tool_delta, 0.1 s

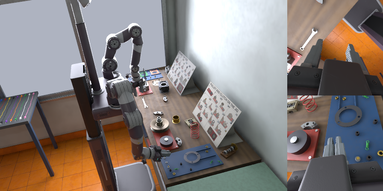R 26 1111 1069, 78 49 38, 39 8 -92, 7. L -151 969 1600, 1 100 0, -74 1 -68, 57. Base. Camera 1188, -6 53 85, 99 11 0

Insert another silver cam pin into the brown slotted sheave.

R523479518492474516499 L500499500500500500500 B500500500
